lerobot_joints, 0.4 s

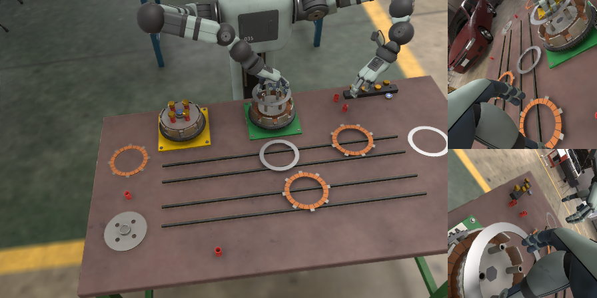R joints 128 31 67 129 32 -8 -73, 359 9 133, 12 -1 -99, 6 100 0, 81, tips 11 -6 105, 19 88 104, 3 88 105, -8 33 55. L joints 154 71 38 110 56 -34 -103, 430 302 159, -1 -1 -100, -50 87 0, 74, tips 13 4 105, 20 -83 105, 5 -82 105, -8 -34 55. Torso joints 660. Base. Camera 1333 -166 1052, -63 -1 -78, 9 99 -9
{"right_j1.pos": 128.3, "right_j2.pos": 31.5, "right_j3.pos": 67.2, "right_j4.pos": 129.4, "right_j5.pos": 32.4, "right_j6.pos": -8.3, "right_j7.pos": -72.9, "right_grip.pos": 100, "right_thumb_x.pos": 11.2, "right_thumb_y.pos": -5.7, "right_thumb_z.pos": 104.5, "right_index_x.pos": 18.8, "right_index_y.pos": 88.1, "right_index_z.pos": 103.8, "right_middle_x.pos": 3.4, "right_middle_y.pos": 87.9, "right_middle_z.pos": 104.6, "right_ring_x.pos": -8.0, "right_ring_y.pos": 33.5, "right_ring_z.pos": 55.1, "left_j1.pos": 153.9, "left_j2.pos": 71.2, "left_j3.pos": 38.5, "left_j4.pos": 109.7, "left_j5.pos": 56.0, "left_j6.pos": -34.4, "left_j7.pos": -102.9, "left_grip.pos": 92, "left_thumb_x.pos": 12.5, "left_thumb_y.pos": 4.0, "left_thumb_z.pos": 104.5, "left_index_x.pos": 19.6, "left_index_y.pos": -82.6, "left_index_z.pos": 105.3, "left_middle_x.pos": 5.1, "left_middle_y.pos": -82.3, "left_middle_z.pos": 105.4, "left_ring_x.pos": -8.1, "left_ring_y.pos": -33.7, "left_ring_z.pos": 55.1, "t1.pos": 660.1, "forward.pos": 0.0, "left.pos": 0.0, "turn_left.pos": 0.0}

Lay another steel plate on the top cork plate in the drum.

{"right_j1.pos": 126.2, "right_j2.pos": 31.5, "right_j3.pos": 66.1, "right_j4.pos": 129.0, "right_j5.pos": 31.3, "right_j6.pos": -7.4, "right_j7.pos": -74.1, "right_grip.pos": 100, "right_thumb_x.pos": 11.6, "right_thumb_y.pos": -24.9, "right_thumb_z.pos": 95.9, "right_index_x.pos": 20.1, "right_index_y.pos": 95.6, "right_index_z.pos": 101.0, "right_middle_x.pos": 1.8, "right_middle_y.pos": 99.1, "right_middle_z.pos": 101.7, "right_ring_x.pos": -8.0, "right_ring_y.pos": 33.5, "right_ring_z.pos": 55.8, "left_j1.pos": 153.9, "left_j2.pos": 71.2, "left_j3.pos": 38.5, "left_j4.pos": 109.7, "left_j5.pos": 56.0, "left_j6.pos": -34.4, "left_j7.pos": -102.9, "left_grip.pos": 92, "left_thumb_x.pos": 12.6, "left_thumb_y.pos": 4.4, "left_thumb_z.pos": 105.0, "left_index_x.pos": 19.6, "left_index_y.pos": -82.6, "left_index_z.pos": 105.3, "left_middle_x.pos": 5.0, "left_middle_y.pos": -82.5, "left_middle_z.pos": 105.4, "left_ring_x.pos": -8.0, "left_ring_y.pos": -33.7, "left_ring_z.pos": 55.2, "t1.pos": 660.1, "forward.pos": 0.1, "left.pos": -0.1, "turn_left.pos": 0.0}
